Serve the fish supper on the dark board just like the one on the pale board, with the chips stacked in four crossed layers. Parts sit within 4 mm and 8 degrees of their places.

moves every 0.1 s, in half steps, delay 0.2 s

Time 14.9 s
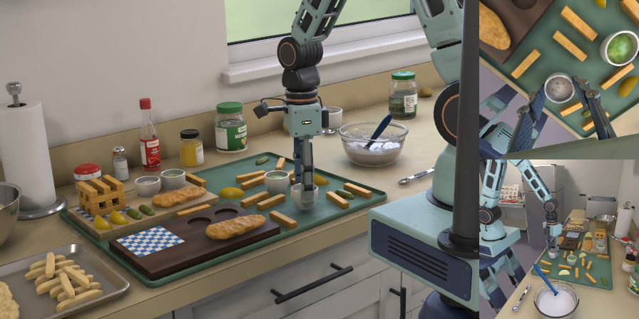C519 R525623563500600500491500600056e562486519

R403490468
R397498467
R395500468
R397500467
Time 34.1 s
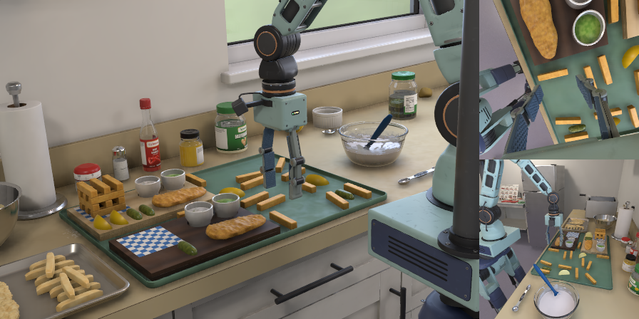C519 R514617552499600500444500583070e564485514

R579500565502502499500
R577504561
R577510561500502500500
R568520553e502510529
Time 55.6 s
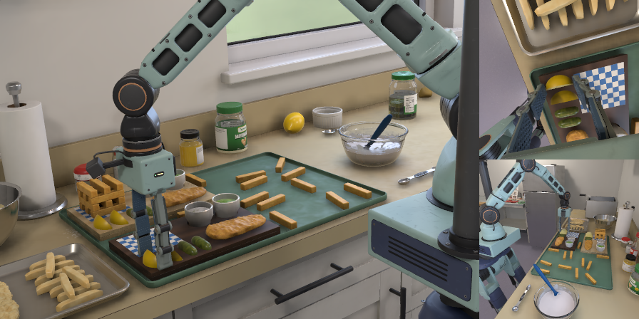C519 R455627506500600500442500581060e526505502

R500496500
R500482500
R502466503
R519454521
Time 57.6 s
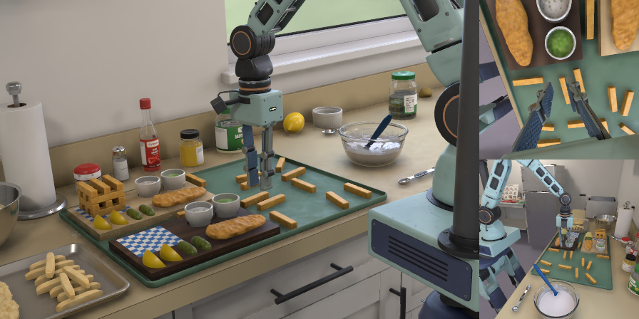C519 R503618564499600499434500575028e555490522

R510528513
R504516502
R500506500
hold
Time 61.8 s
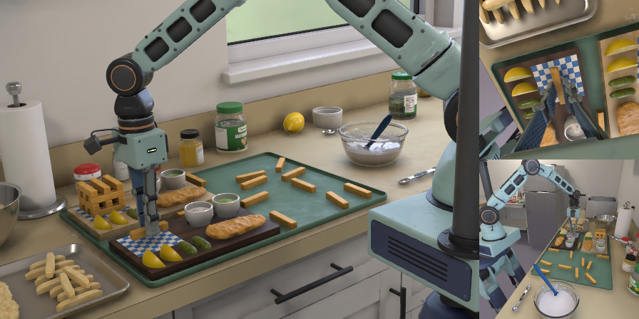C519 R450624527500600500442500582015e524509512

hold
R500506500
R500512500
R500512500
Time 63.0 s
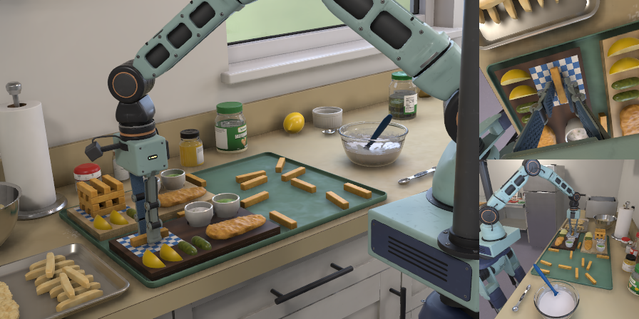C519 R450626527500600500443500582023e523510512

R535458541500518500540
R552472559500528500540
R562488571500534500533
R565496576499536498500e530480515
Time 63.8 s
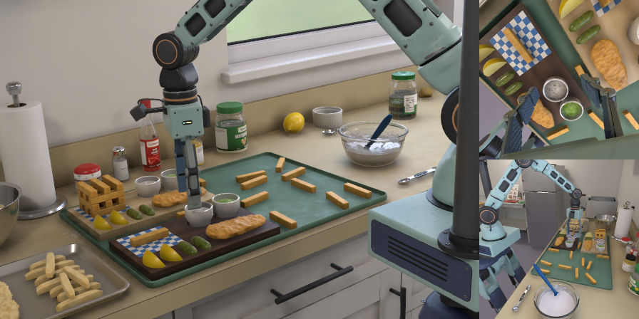C519 R470617550499600500476500597087e535500516

R563500575500534500500
R563500575500534497500
R567500577500536497500
R567500577500536500500
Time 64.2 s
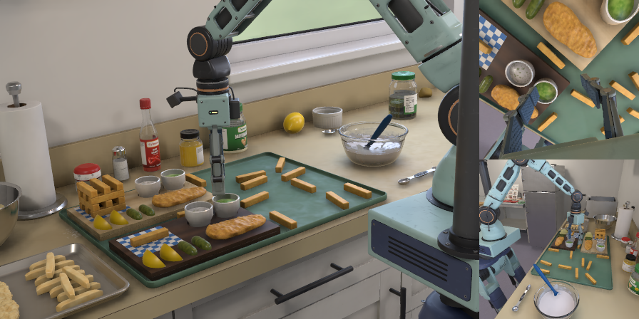C519 R484617567499600500502500600087e541497522

R567498577500536500500
R567500577502536499500
R563500575502536499500
R563500575500534500500e507510528
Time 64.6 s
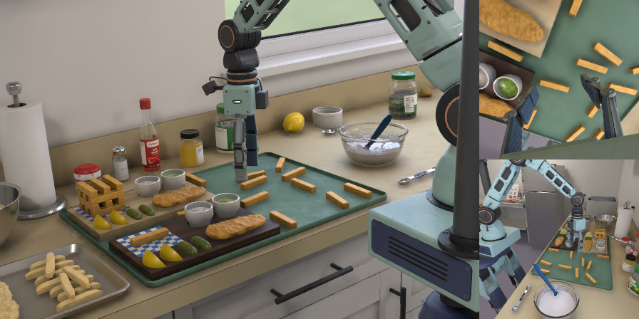C519 R499617584499600500530501595087e545498528

R564502574500534500500
R564508574502534499500
R562512571502534499500
R552522559500528500500
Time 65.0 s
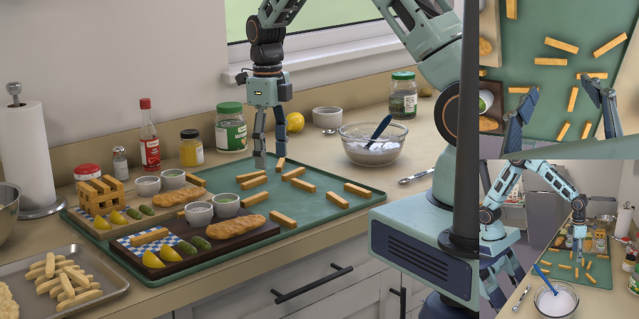C519 R513617601499600500554501584087e547500534

R539532546500520500500
R521534527502512499500
R510528513
R504514502
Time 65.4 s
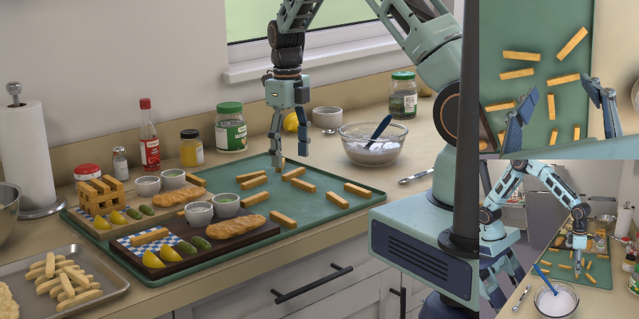C519 R523623613500600499569501572087e549505543

hold
hold
hold
hold
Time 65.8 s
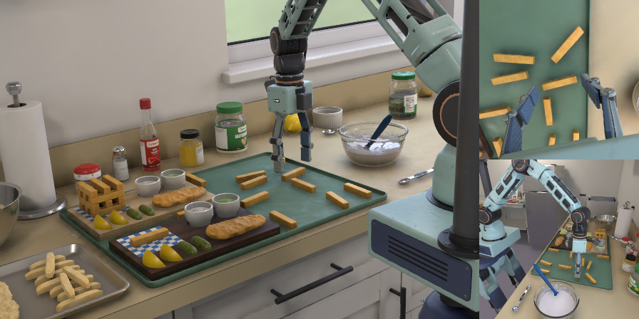C519 R524625613500600500570500571087e548507545

R498512501
R498524501
R500526500
R502520499
R500512500
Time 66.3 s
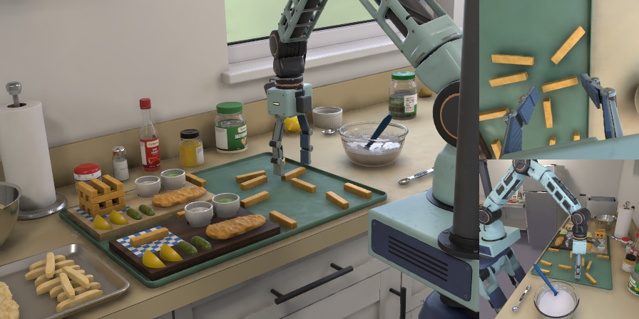C519 R524628614500600500570500571087e547508546

R499506498
R500502500
R500500500
R500500500500500500487
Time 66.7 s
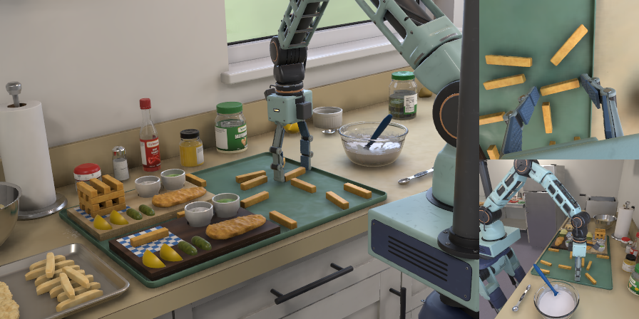C519 R524631614500600500570500571087e547509547

hold
hold
hold
R500496500500500500497
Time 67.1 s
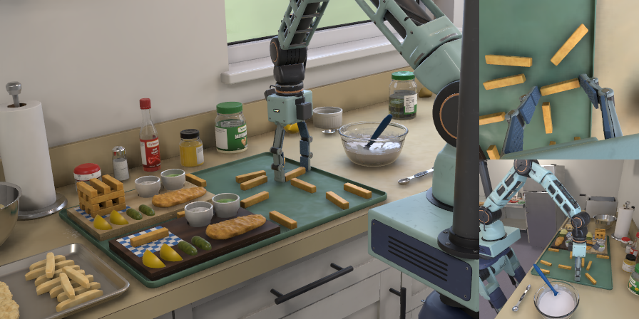C519 R524631613500600500570500571078e547509547

R499482498
R492464493
R477450477500502500496
R460442460500504500509
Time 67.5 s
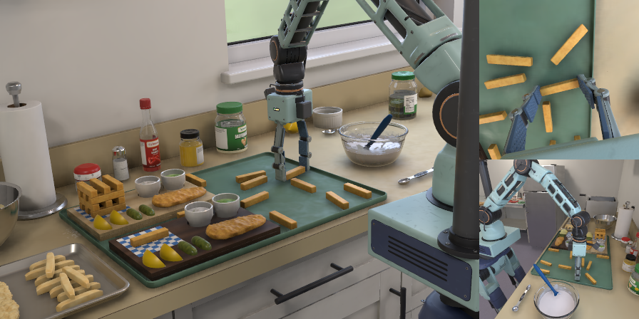C519 R523630613500600500570500571074e547508546

R443450441500504500500
R431466430500504500500
R426480423500506500500
R425490422497506500500e473492453
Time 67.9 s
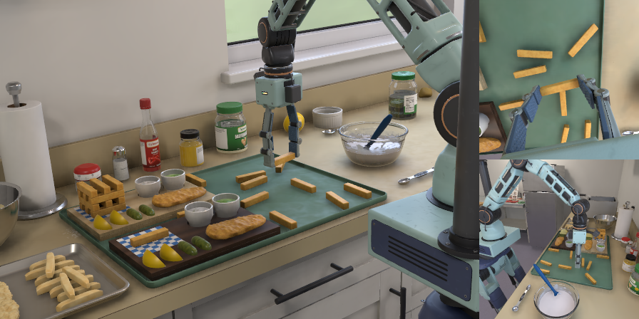C519 R515618605499600501571500570075e547502537

R423496423498504501500
R422500421500504500500
R425500422500506500500
R422500421
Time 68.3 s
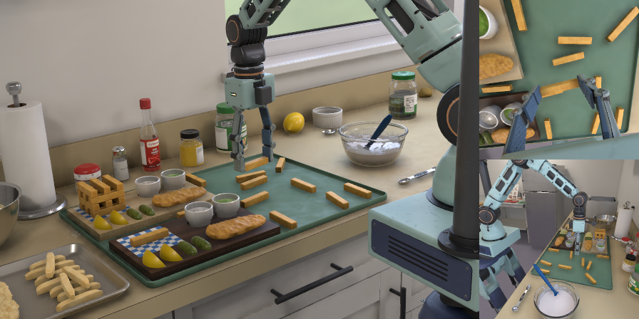C519 R499615588499600500574500567075e542499526

R422500421498504501500
R422500421498506501500
R422500421
R424502420500504500500
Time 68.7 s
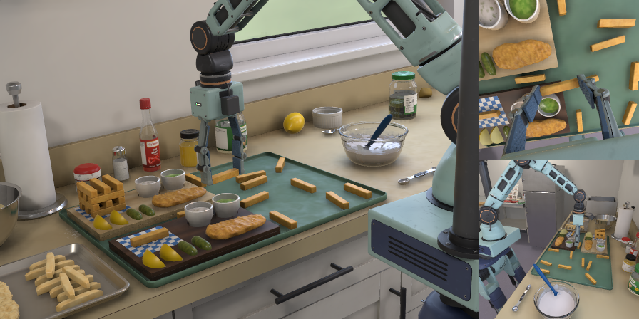C519 R484615573500600500576500565075e536500518

R423500423500506500500
R422500421500506503500
R423506423500504503500
R429514426498504501500e461532464
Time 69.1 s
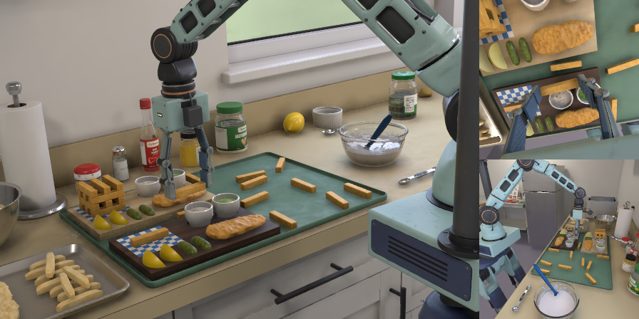C519 R465615553500600500579500561075e529503511

R439526439498504501500e461536470
R453536453e468534479
R473536473501502502500e478524492
R488530489
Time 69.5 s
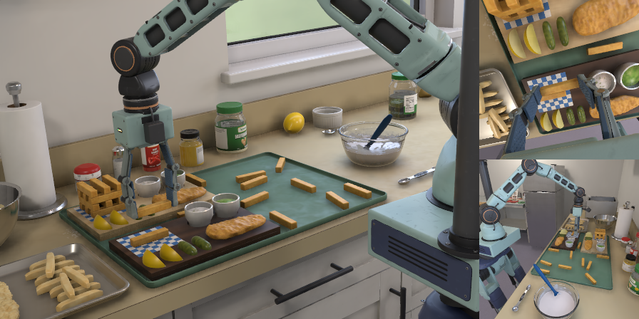C519 R450618537500600500581500558075e521510503

R496516498
hold
hold
R500506500
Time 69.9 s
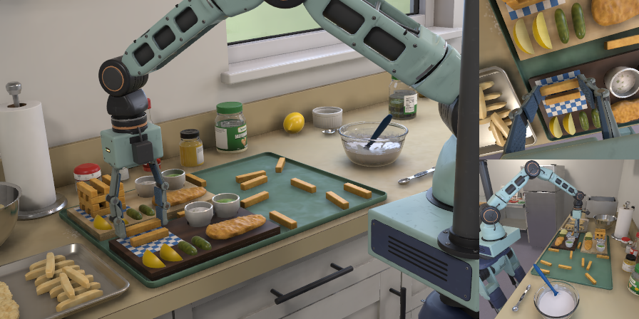C519 R446625533499600500582500558075e517514502

R500514500
R502512499
R503506500500500500510
R500502500500500500508
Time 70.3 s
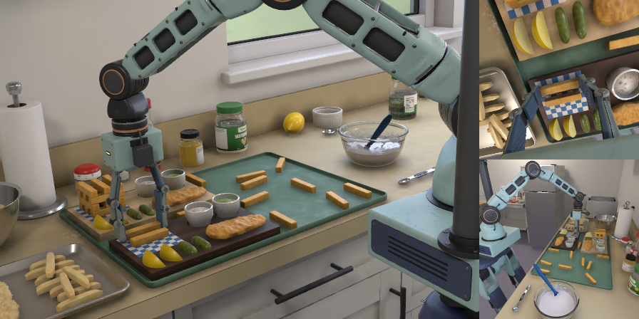C519 R446627533499600500582501558075e517515502

hold
R500500500
R501496502500500500506
R501482502
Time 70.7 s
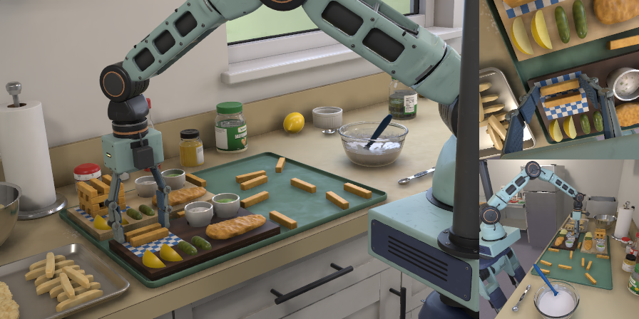C519 R446627533499600500582501558083e517515502

R502468503
R513454520
R528452542500502500500
R545466566499504498500
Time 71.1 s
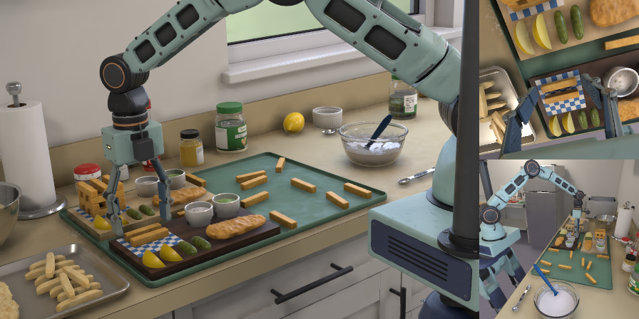C519 R446622534499600500582501558089e518513502

R555486582499504498500
R558496589500506500500
R561500589500506500500
R560500588500504500500
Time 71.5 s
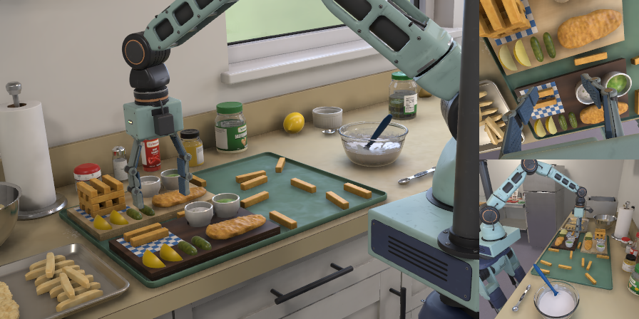C519 R456616549499600500583501555089e524508508

R558500589500504500500
R559500591500506500500
R558500589502506499500e511504537
R558500589502506499500e509508537
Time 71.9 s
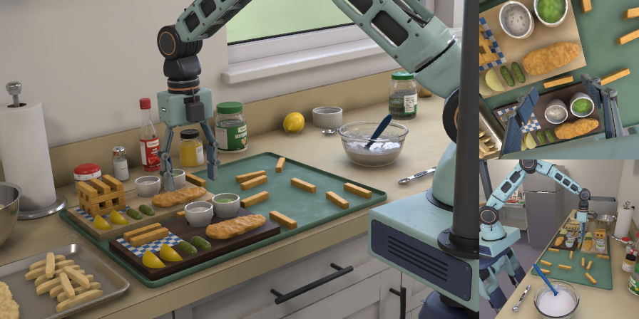C519 R469616569499600500585501552089e529506517

R560500588500506500500
R560502588
R558502589500504500500
R557506588502506499500
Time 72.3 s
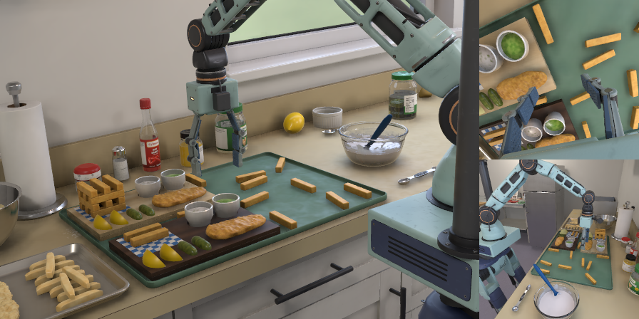C519 R481616586499600500587501549089e532507526

R556514583502506499500
R546526568
R533536551500502500500
R518536529
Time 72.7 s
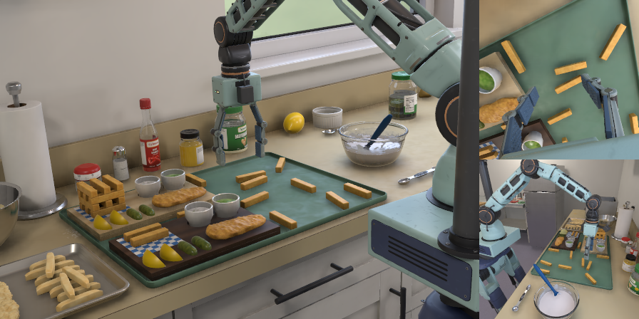C519 R495618607499600500589501545089e535511538

R508530514
R502516503
hold
hold
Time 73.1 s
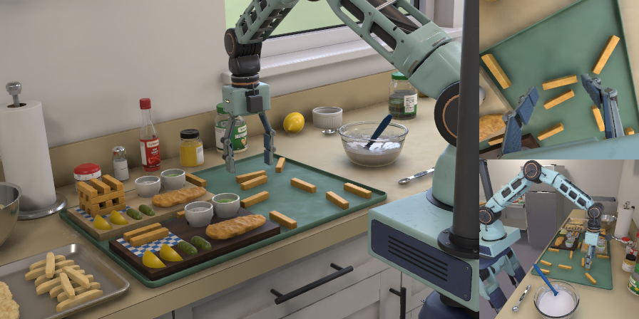C519 R499625613499600499589501545089e536516544

hold
hold
R501512502
R501524502
R500526500
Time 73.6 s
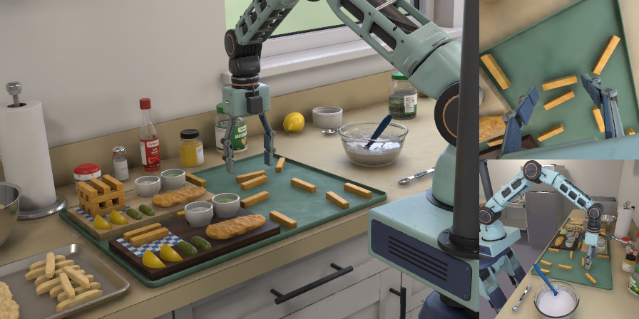C519 R498626613499600500589501545089e536516544

R499520498
R500512500
R500506500
hold
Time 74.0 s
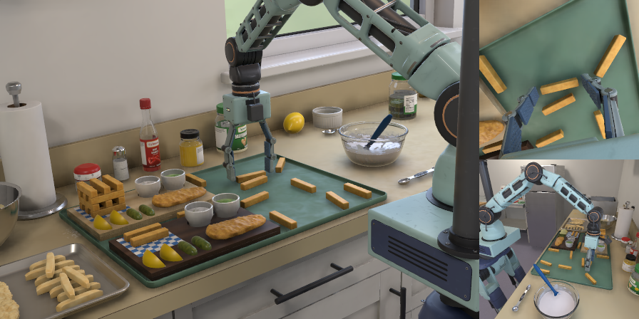C519 R499630613499600500589501545089e535518545

R500500500500502500485
R500500500
hold
hold
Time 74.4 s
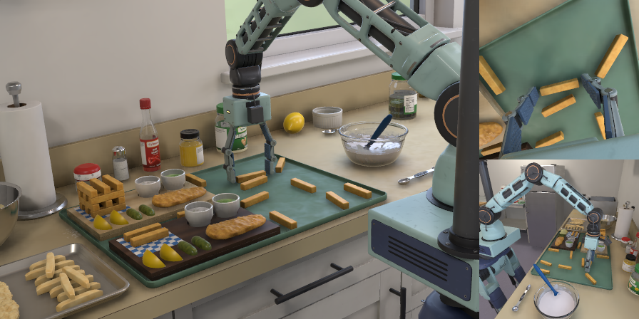C519 R499631613499600500590501544089e535518546

R500498500500498500497
R500484500
R500466497
R493446485500500500496
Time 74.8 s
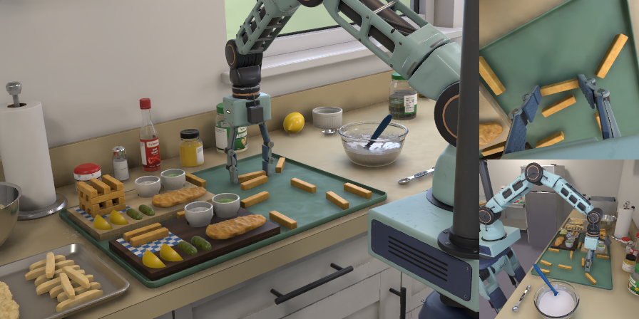C519 R499631613499600500590501544075e535518545

R484438467500500500509
R472448443502498499500
R461464422500496497500e491464441
R456482410499496498500e487472442
